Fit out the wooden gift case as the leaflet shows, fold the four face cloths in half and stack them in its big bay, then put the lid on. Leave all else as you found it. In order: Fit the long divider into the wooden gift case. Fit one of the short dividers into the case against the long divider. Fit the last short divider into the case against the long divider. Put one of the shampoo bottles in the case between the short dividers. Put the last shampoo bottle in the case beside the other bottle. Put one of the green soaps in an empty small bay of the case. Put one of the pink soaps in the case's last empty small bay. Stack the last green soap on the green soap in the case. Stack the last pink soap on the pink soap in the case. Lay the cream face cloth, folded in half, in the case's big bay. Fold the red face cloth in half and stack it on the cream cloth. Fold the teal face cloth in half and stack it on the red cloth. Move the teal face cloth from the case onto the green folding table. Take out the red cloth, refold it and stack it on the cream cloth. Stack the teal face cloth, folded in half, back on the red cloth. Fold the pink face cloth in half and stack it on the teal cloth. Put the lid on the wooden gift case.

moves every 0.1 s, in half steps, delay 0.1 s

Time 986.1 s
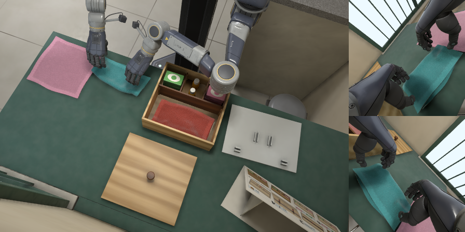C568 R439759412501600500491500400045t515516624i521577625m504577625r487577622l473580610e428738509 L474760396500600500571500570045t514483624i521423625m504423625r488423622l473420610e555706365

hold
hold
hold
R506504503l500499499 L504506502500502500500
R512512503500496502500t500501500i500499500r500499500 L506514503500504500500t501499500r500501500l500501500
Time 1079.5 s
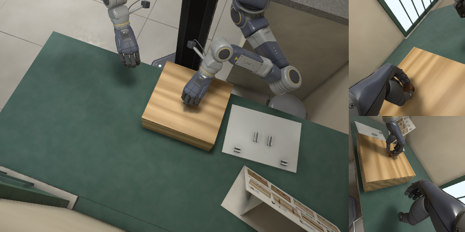C568 R472735401501600501534500406049t515515625i521579626m504579626r488579622l472581610e405704476 L529744365499600499563501578022t514471624i519434625m503433625r487440621l473438609e618724375

L502500502
L502500502
L502500502
L502500502
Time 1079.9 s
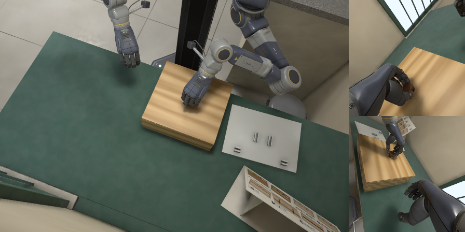C568 R472735402501600501534500406049t515515625i521579626m504579626r488579622l472581610e405704476 L529745365499600499563501578022t514470624i519434625m503433625r487440621l473438609e618725375

L502502502
hold
L500504502
hold
L502504502
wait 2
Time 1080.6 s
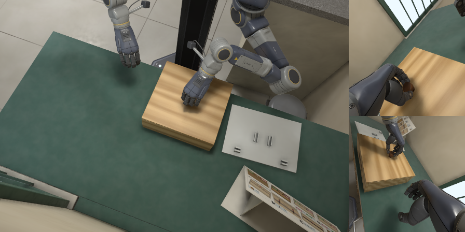C568 R472735402501600501534500406049t515515625i521579626m504579626r488579622l472581610e405704476 L529745365499600499563502578022t514471624i519434625m503433625r487440621l473438609e618725375

L502506502
L502508502
hold
L502510502502500498500
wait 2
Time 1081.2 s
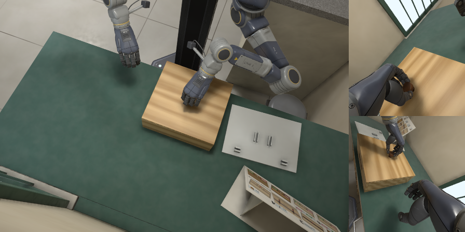C568 R472735402501600501534500406049t515515625i521579626m504579626r488579622l472581610e405704476 L529745365499600499563501578022t514471624i519434625m503433625r487440621l473438609e618725375

L502504504
L502502504t502474491i501517495m501511496
L502502502500500500500t501491498i500506499m500504499
Lt500501500i499499500m500499500r500499500l500499500
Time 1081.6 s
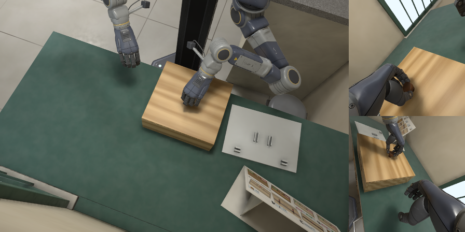C568 R472735401501600501534500406049t515515625i521579626m504579626r488579622l472581610e405704476 L529745365500600499563501578022t514471624i521434625m503433625r487440621l473438609e618725375

Lt500502500i499498500m500498500r500497500l500497500
Lt500503500i499497500m500497500r500496500l500496500
Lt500504500i500496500m500496500r500495500l500495500
Lt500513499i500488499m501488499r500486500l499485500
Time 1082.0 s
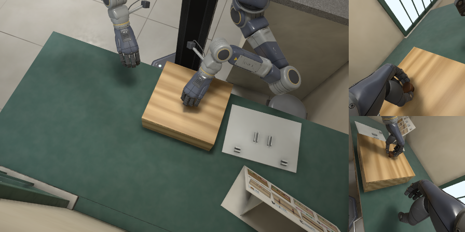C568 R472735402501600501534500406049t515515625i521579626m504579626r488579622l472581610e405704476 L529745365500600499563501578028t514474624i519431626m503430625r487437621l473435609e618725375

Lt501513500i501488500m501488500r500488500l499483500
Li501492500m501493500r500488500l500487500
Lt501504500i501498500r500492500
Lr500495500
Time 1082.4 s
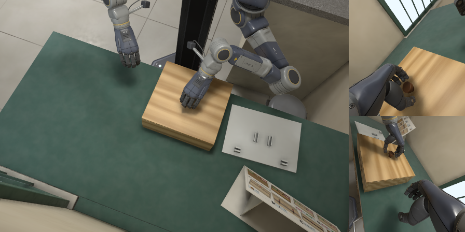C568 R472735402501600501534500406049t515515625i521579626m504579626r488579622l472581610e405704476 L529745365500600499563501578052t515487624i520419626m504419625r487423622l472418610e618725375

hold
L500496502r500499500l500499500
L502484502
L504470500t500501500i500498500m500499500r500498500l500498500
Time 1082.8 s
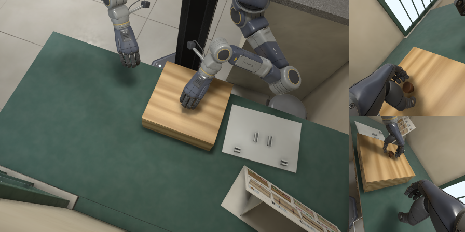C568 R472735402501600501534500406049t515515625i521579626m504579626r488579622l472581610e405704476 L529745365500600499563501578052t515487624i521420625m504419625r487419622l472417610e617724375

L504454500e494466485
L502444502t500503500i500497500m500497500r500497500l500498500e492458481
L510442503m500498500r500498500
L522446504t500503500i500497500m500497500r500497500l500498500
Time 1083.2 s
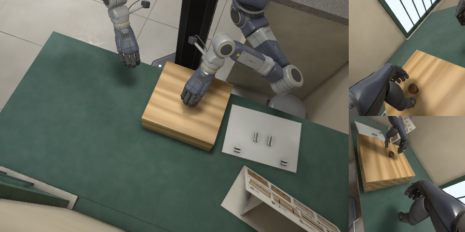C568 R472735402501600501534500406049t515515625i521579626m504579626r488579622l472581610e405705476 L529735365500600499563501578056t515489624i521417625m504417625r487417622l472414610e616717372

L538454504
L552464504t500503500i500497500m500497500r500497500l500497499e538490522
L562472505e560480539
L566476507t500504500i500497500m500497500r500497500l500497499e565482547
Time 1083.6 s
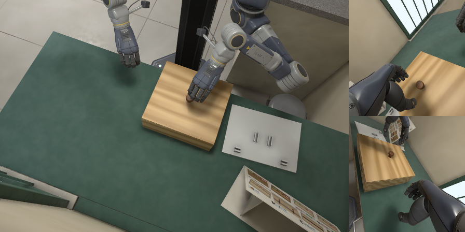C568 R472735402501600501534500406049t515515625i521579626m504579626r488579622l472581610e405705476 L538726365500600499563501578062t515491624i521414625m504415625r487414622l473412609e625713377

L568476507m500497500e555496548
L566476505t500503500i500497500m500497500r500497500l501500500e551500550
L560478504t500502500e547496549
L554480506t500503500i500498500m500498500r500498500l500499500e543492549
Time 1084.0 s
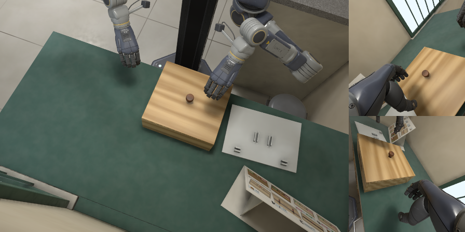C568 R472735402501600501534500406049t515515625i521579626m504579626r488579622l472581610e405705476 L553721366499600499563501578069t515495624i521411625m504411625r487411622l473410609e637712388

L544484505t500502500m500498500l500499500e530498537
L532488503r500499500l499498500e518502524
L518492502l499499500
hold
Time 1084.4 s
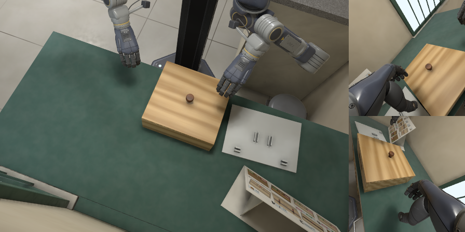C568 R472735402501600501534500406049t515515625i521579626m504579626r488579622l472581610e405705476 L561717367499600499563501578072t515497624i521410625m504409625r487409622l473409608e641712394

hold
Ll500499500
hold
hold
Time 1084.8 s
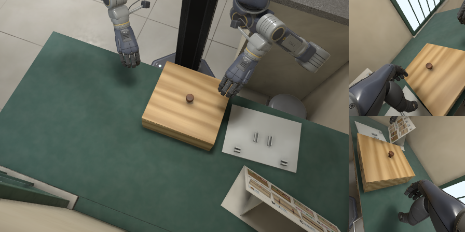C568 R472735401501600501534500406049t515515625i521579626m504579626r488579622l472581610e405705476 L561717367500600499563501578072t515497624i521410625m504409625r487409622l472408608e641712394

hold
hold
hold
hold
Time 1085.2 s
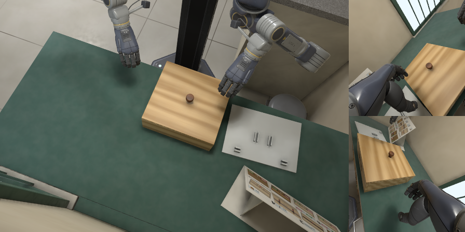C568 R472735401501600501534500406049t515515625i521579626m504579626r488579622l472581610e405705476 L561717367500600499563501578072t515497624i521410625m504409625r487409622l472409608e641712394

done
